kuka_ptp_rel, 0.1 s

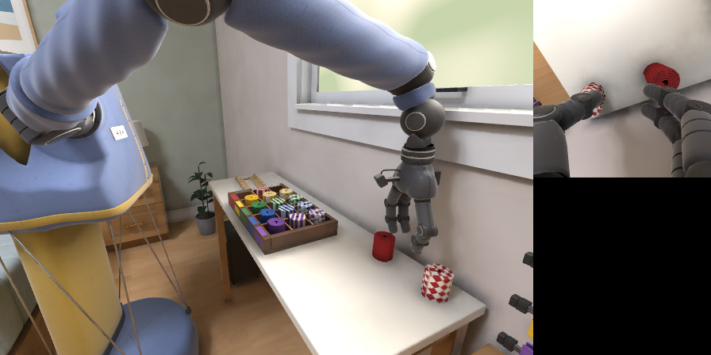R joints 115 41 -130 78 -68 22 44, 908 -454 115, 5 2 -100, 15 99 3, 56, tips 0 -40 177, 15 39 178, -15 39 178. Torso joints 587. Base. Camera 530 -929 434, 11 94 -31, 99 -12 -3

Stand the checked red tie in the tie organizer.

PTP_REL {A1 -0.87, A2 0.01, A3 0.19, A4 -2.79, A5 -0.37, A6 0.36, A7 -3.08}
GRIP(56.8)
